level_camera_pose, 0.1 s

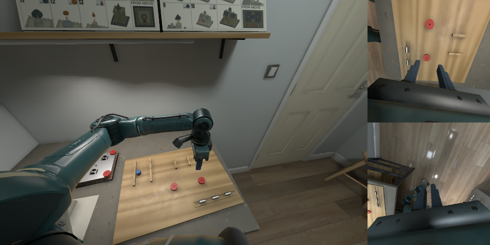R 526 310 0, 1 100 0, 65 -1 -76, 12. L 56 429 323, -2 100 -1, -10 1 100, 44. Base. Camera 591, 0 58 82, 100 0 0
R631578250501600500565499424012 L514607331498600499490501600044 B500500500

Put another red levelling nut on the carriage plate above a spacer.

R631577250 L521618331499600499479501598044
